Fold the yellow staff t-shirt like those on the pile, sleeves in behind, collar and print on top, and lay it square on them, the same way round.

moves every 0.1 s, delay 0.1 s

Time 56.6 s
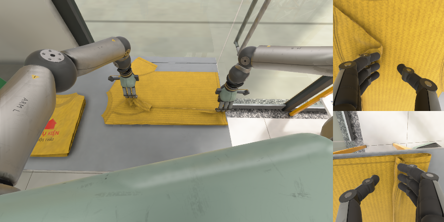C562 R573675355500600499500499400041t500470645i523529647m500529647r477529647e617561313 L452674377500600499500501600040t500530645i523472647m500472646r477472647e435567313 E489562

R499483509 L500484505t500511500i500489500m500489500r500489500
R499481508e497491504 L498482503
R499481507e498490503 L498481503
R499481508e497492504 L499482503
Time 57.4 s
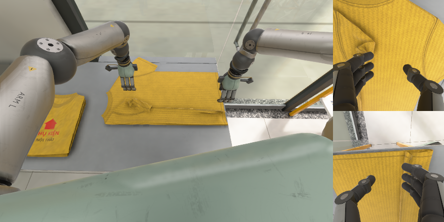C562 R573663362500600500500500400055t500463645i523535647m500535647r477536647e617556314 L452663381500600500500500600061t500540645i523462647m500462646r477461647e436561314 E489562

hold
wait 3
L500499496
hold
hold
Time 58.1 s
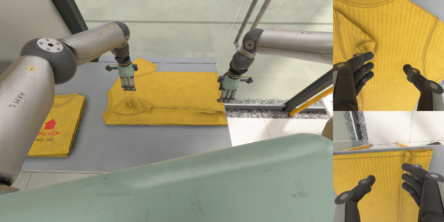C562 R573663362500600500500500400055t500463645i523535647m500535647r477536647e617556314 L452663381500600500500500600061t500540645i523462647m500462646r477461647e435561314 E489562

hold
L499500492
L499500487501500500500
L500501480503500500500
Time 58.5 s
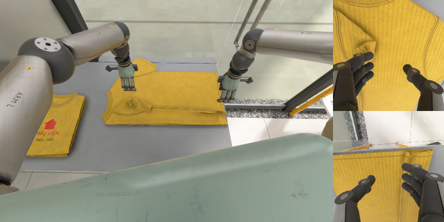C562 R573663362500600500500500400055t500463645i523535647m500535647r477536647e617556314 L452663379500600500500500600061t500540645i523462647m500462646r477461647e430560313 E489562

L502502473505500500500
L503504468506500500500
L504505467506500499500
L505507468506500499500
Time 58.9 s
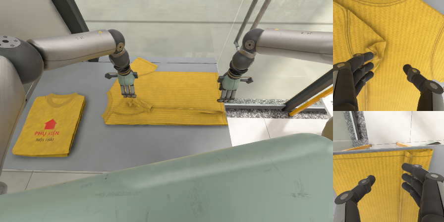C562 R573663362500600500500500400055t500463645i523535647m500535647r477536647e617556314 L453664370499600507500493600061t500540645i523462647m500462646r477461647e416558311 E489562

L504510470507500499500
L503513475507500500500
L502515479507500500500
L502516484507500500500
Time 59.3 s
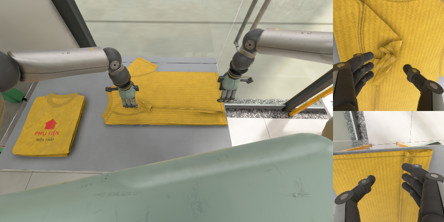C562 R574663362500600500500500400055t500463645i523535647m500535647r477536647e617556314 L455669358500598517500483598061t500540645i523462647m500462646r477461647e405561306 E489562

L501516488507500500500
L501515493506500500500
L500514496505500499500
L499510499504500499500
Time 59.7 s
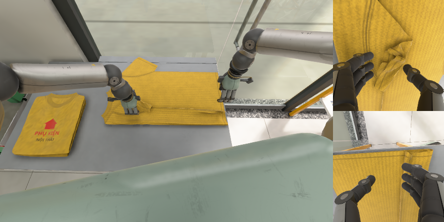C562 R574663362500600500500500400055t500463645i523535647m500535647r477536647e617556314 L456677354500596528500472596061t500540645i523462647m500461646r477461647e401567303 E489562

L499506499
L500503500501500500500
L500500503
L500499507
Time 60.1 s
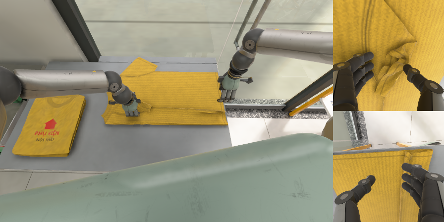C562 R574663362500600500500500400055t500463645i523535647m500535647r477536647e617556314 L456679354500595531500469595061t500540645i523462647m500461646r477461647e401568303 E489562

L500499510
L500499513
L500499516e513499507
L501498518
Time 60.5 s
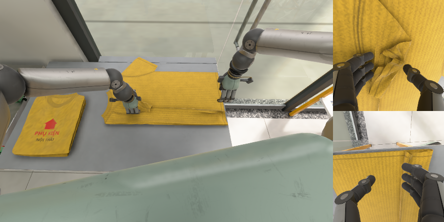C562 R574663362500600500500500400055t500463645i523535647m500535647r477536647e617556314 L456680359500595531500469595061t500540645i523461647m500461646r477461647e404568304 E489562

L501498520
L501498521
L501499523
L501498524
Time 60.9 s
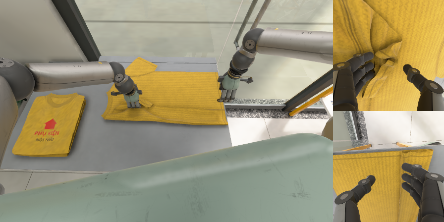C562 R573663362500600500500500400055t500463645i523535647m500535647r477536647e617556314 L457679368500595531500469595061t500540645i523461647m500461646r477461647e409568306 E489562

L502498523
L502498524
L502498524500500500500
L502496523
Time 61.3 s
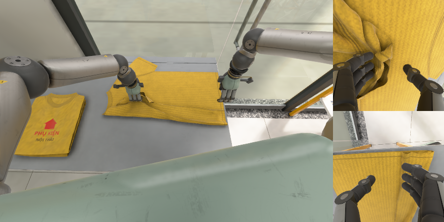C562 R573663362500600500500500400055t500463645i523535647m500535647r477536647e617556314 L458679380500595530500470595061t500540645i523461647m500461646r477461647e419569310 E489562

L501494521499500500500
L501491519
L501488517499501500500
L500486514499500500500
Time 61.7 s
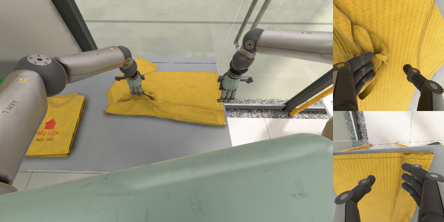C562 R573663362500600500500500400055t500463645i523535647m500535647r477536647e617556314 L459676390500596529500471596061t500540645i523461647m500461646r477461647e429569311 E489562

L500485512499500501500
L499487510499500501500
L500489508499500500500
L499491505
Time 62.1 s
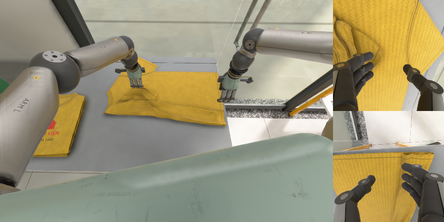C562 R573663362500600500500500400055t500463645i523535647m500535647r477536647e617556314 L459671395500596527500473596061t500540645i523461647m500461646r477461647e437568313 E489562

L499494502
L499497499
hold
hold
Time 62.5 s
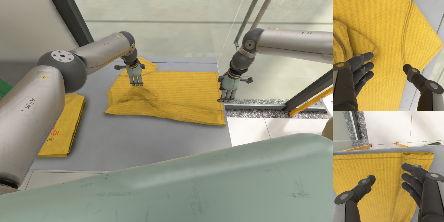C562 R573663362500600500500500400055t500463645i523535647m500535647r477536647e617556314 L459669397500597526500474597061t500540645i523461647m500461646r477461647e439568313 E489562

L498499494
L497498489
L496498482
L496499477
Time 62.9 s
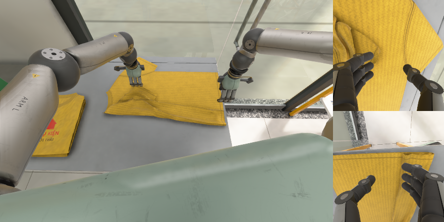C562 R573663362500600500500500400055t500463645i523535647m500535647r477536647e617556314 L459669395500596526500474596061t500540645i523461647m500461646r477461647e435567313 E489562

L496499474501500500500
L496500473
L496503472501500499500
L496505474
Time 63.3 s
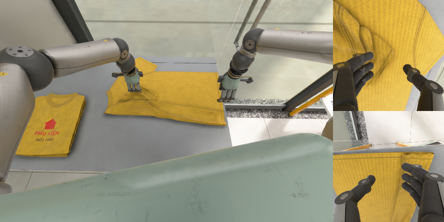C562 R573663362500600500500500400055t500463645i523535647m500535647r477536647e617556314 L457669383500596528500472596061t500540645i523461647m500461646r477461647e417564310 E489562

L496508477501500500500
L497510481501500500500
L497511485501500500500
L497511489501500500500
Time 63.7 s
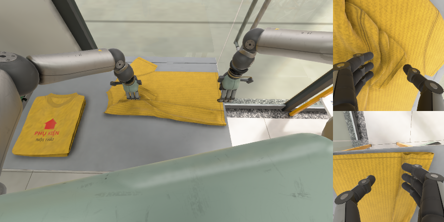C562 R574663362500600500500500400055t500463645i523535647m500535647r477536647e617556314 L456673375500596529500471596061t500540645i523461647m500461646r477461647e412565308 E489562

L497512492501500500500
L498511495
L499507497
L500504498501500500500
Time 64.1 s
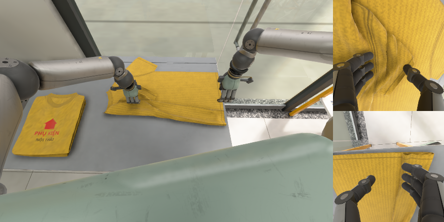C562 R574663362500600500500500400055t500463645i523535647m500535647r477536647e617556314 L455678373500595530500470595061t500540645i523461647m500461646r477461647e410568307 E489562

hold
hold
L499499499
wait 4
L500499500
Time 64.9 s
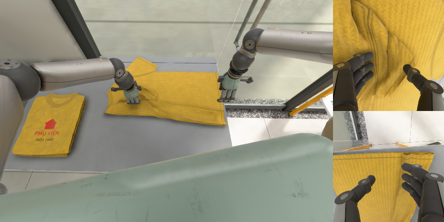C562 R573663362500600500500500400055t500463645i523535647m500535647r477536647e617556314 L455679373500595531500469595061t500540645i523461647m500461646r477461647e411569307 E489562

hold
hold
L499500499
hold
hold
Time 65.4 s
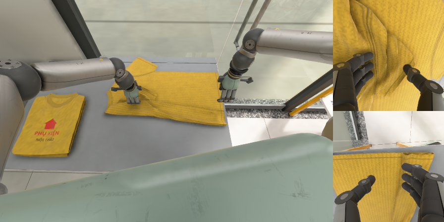C562 R573663362500600500500500400055t500463645i523535647m500535647r477536647e617556314 L456679373500595531500469595061t500540645i523461647m500461646r477461647e411569307 E489562

L499499497e503497502
L499499496e501497501
L499498494
L499499491
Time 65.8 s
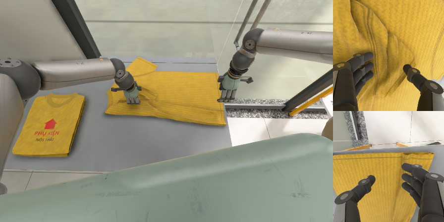C562 R573663362500600500500500400055t500463645i523535647m500535647r477536647e617556314 L455679372500595531500469595061t500540645i523461647m500461646r477461647e411568307 E489562

L499499490
L499499488
L498499487
L499499487
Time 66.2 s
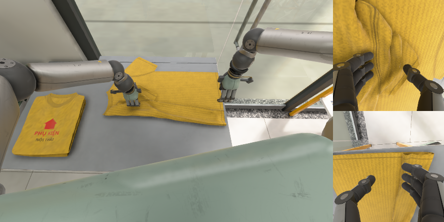C562 R573663362500600500500500400055t500463645i523535647m500535647r477536647e617556314 L455679368500595531500469595061t500540645i523461647m500461646r477461647e408568306 E489562

L499499487
L499499488
L498500489
L499500490
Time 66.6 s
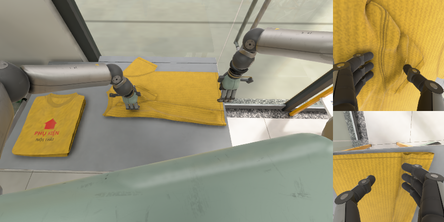C562 R574663362500600500500500400055t500463645i523535647m500535647r477536647e617556314 L455679363500595531500469595061t500540645i523461647m500461646r477461647e405568305 E489562

L499499493
L499499495
hold
hold
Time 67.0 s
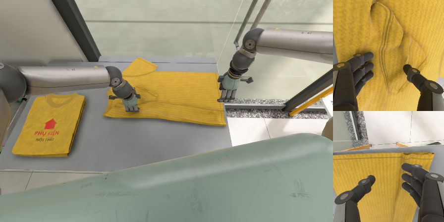C562 R574663362500600500500500400055t500463645i523535647m500535647r477536647e617556314 L455679361500595531500469595061t500540645i523461647m500461646r477461647e404568304 E489562

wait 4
L500500498
L500501498
L499501498
L499501498
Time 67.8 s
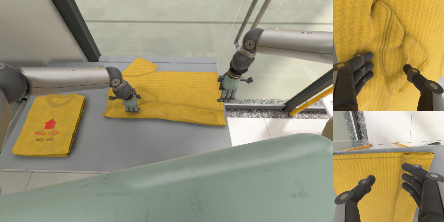C562 R573663362500600500500500400055t500463645i523535647m500535647r477536647e617556314 L455680360500595531500469595061t500540645i523461647m500461646r477461647e404568304 E489562

L499500497
L499500496
L499500494
L499500492i500499500
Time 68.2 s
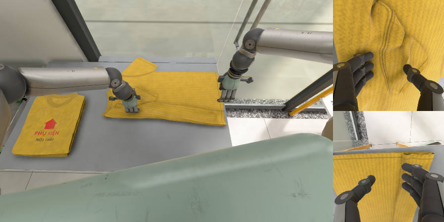C562 R573663362500600500500500400055t500463645i523535647m500535647r477536647e617556314 L455680359500595531500469595061t500540645i523462647m500461646r477461647e403568304 E489562

L499499490m500499500
L499499489
L500500489
L499500489
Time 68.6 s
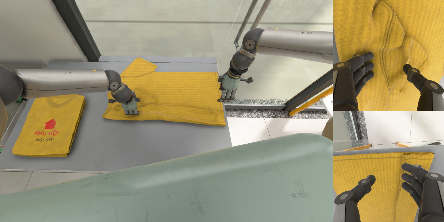C562 R574663362500600500500500400055t500463645i523535647m500535647r477536647e617556314 L455680355500595531500469595061t500540645i523462647m500461646r477462647e401568303 E489562

L499500489
L499500489
L500500489500500499500i500498500
L499499491
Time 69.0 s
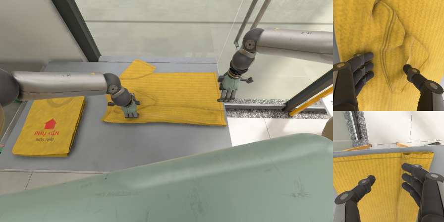C562 R574663362500600500500500400055t500463645i523535647m500535647r477536647e617556314 L455680351500595531500469595061t500540645i523461647m500461646r477462647e399569301 E489562

L499499494r500498500
L499500496
hold
hold
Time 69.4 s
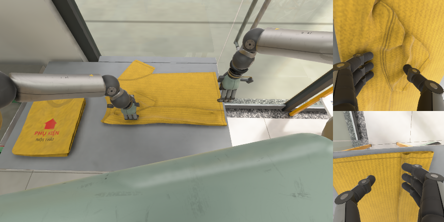C562 R574663362500600500500500400055t500463645i523535647m500535647r477536647e617556314 L455680349500595531500469595061t500540645i523461647m500461646r477461647e398569301 E489562

hold
Lr500498500
hold
L500498498
L500497498
L500494499
L500491499r500500501
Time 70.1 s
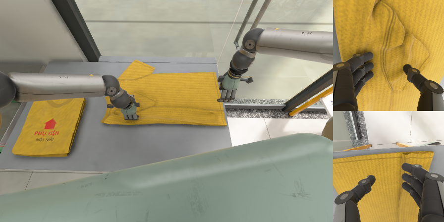C562 R574663362500600500500500400055t500463645i523535647m500535647r477536647e617556314 L455679349500595531500469595062t500540645i523460647m500461646r477460646e398568301 E489562

L500489501i500501500r500501500
L500489503i500501500
L500489507
L501490513
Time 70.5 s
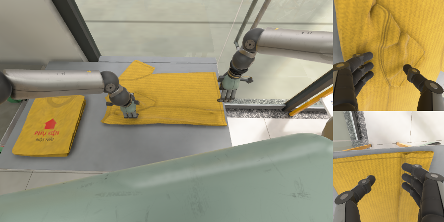C562 R574663362500600500500500400055t500463645i523535647m500535647r477536647e617556314 L455675350500595531500469595062t500540645i523461647m500461646r477461647e398566301 E489562

L502493517e510494507
L502497519
L502502517
L502506514
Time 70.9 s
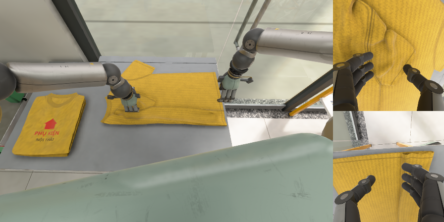C562 R574663362500600500500500400055t500463645i523535647m500535647r477536647e617556314 L457673359500595531500469595062t500540645i523461647m500461646r477461647e402564304 E489562

L500508509
L499509505
L499508501
L500507498
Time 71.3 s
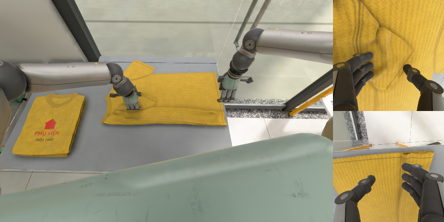C562 R573663362500600500500500400055t500463645i523535647m500535647r477536647e617556314 L457677362500595531500469595062t500540645i523461647m500461646r477461647e405567305 E489562

L499505498
L499503498
L499501497
L500499496
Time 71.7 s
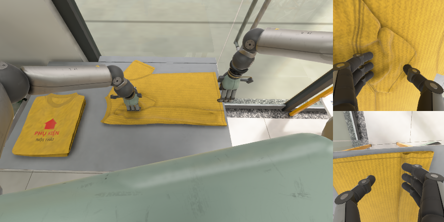C562 R573663362500600500500500400055t500463645i523535647m500535647r477536647e617556314 L457679362500595531500469595062t500540645i523461647m500461646r477461647e405568304 E489562

L500499495
L499499494
L499499491
L499499489
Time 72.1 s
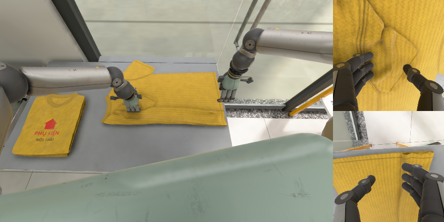C562 R573663362500600500500500400055t500463645i523535647m500535647r477536647e617556314 L457679359500595531500469595062t500540645i523461647m500461646r477461647e404568304 E489562

L499499489
L499499488
L499499488
L500500487
